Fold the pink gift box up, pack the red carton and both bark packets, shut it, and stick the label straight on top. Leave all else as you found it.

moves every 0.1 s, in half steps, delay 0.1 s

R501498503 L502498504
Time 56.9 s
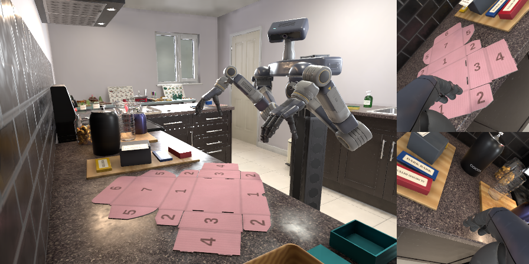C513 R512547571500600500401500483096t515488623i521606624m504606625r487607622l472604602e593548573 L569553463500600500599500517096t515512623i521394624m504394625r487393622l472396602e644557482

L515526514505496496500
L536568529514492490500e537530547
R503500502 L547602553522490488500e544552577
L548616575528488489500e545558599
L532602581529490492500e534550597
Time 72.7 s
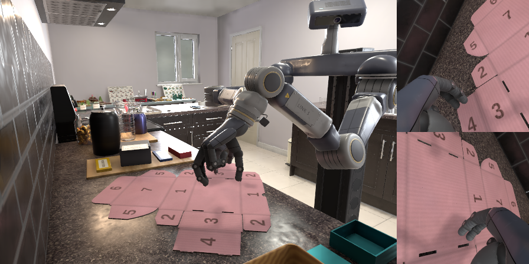C513 R518575455496597526425514435061t515509624i524585625m506586625r490540566l478539560e517521535 L510558386508598482600492500062t515491624i523415625m506414625r490460566l479461560e592550410

R502512501 L458526481499510497500
R501512503 L458526484499510497500
R501510503 L463524484498508499500
R501506503 L466522486498506499500
R502506501 L470520488500506500500
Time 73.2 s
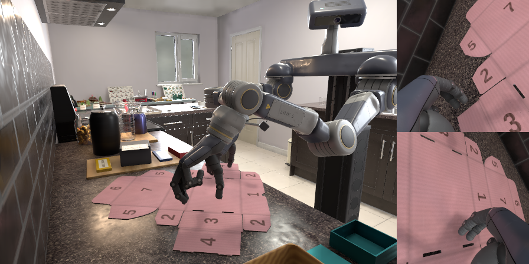C513 R518578455496597526425514435062t515509624i524585625m506586625r490540566l478539560e518523535 L498566381510598481599488492062t515492624i523415625m506414625r490460566l479461560e586541411

R502506501 L471520489500506500500
R502506501 L472520488498506499500
R502506501 L483516494
R503508502
R503506502
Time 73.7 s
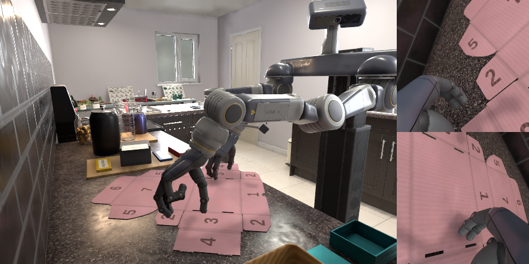C513 R517580455496597526425514435062t515509624i524585625m506586625r490540566l478539560e518524535 L490572377511598481598486487062t515492624i523415625m506414625r490460566l479461560e579525415

hold
L506500501500500500500
hold
hold
hold
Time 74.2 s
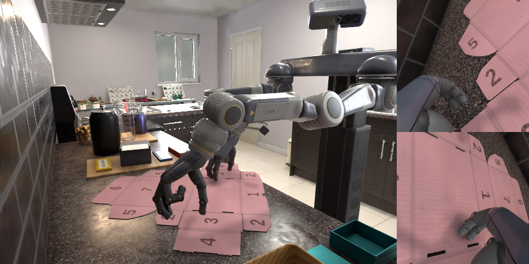C513 R518581455496597526425514435062t515509624i524585625m506586625r490540566l478539560e518525535 L490572377511598481598486487062t515492624i523415625m506414625r490460566l479461560e579524415

L507498504
L508502503497498501500
R500498500 L508512505492492502500
L510520511485488505500
R500500500 L510526514484486507500
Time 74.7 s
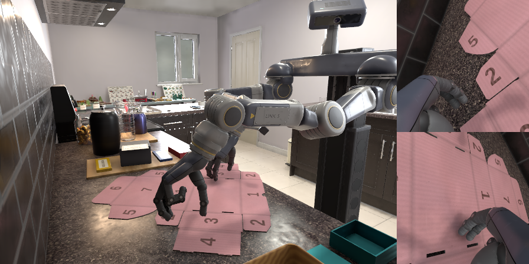C513 R517581455496597526425514435062t515509624i524585625m506586625r490540566l478539560e518525535 L491575377510596475599488493062t515492624i523415625m506414625r490460566l479461560e582536414

R502502501501502503500 L510532514482484506500
R502504501 L509532512484486507500
R502506501500500500500 L505530508491492504500
L502522504
L501510503
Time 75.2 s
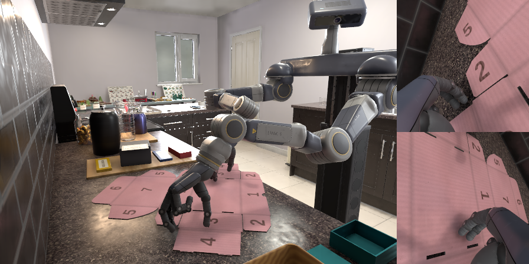C513 R517582454495597525425513436062t515509624i523585625m506586625r490540566l478539560e518525534 L492582379509594466600492504062t515492624i523415625m506414625r490460566l479461560e586548415

Ri501501500
Li501499500
hold
L507504500
L521504497i502498500
L532502494501500498500
Ri501502501 L539502491504496498500
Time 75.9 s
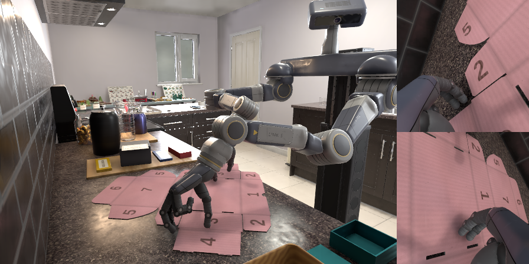C513 R517582454495597525425513436062t515508624i523585625m506586625r490540566l478539560e518525535 L494582379508594466600493503064t515492624i524413625m506414625r490460566l479461560e589552414

L540502489505492496500
L544504490506488494500i500503501
L549504490508486495500i500504501
Ri501503500 L553504491509486496500i499505501
L556504490509486496500i499506500e529520487
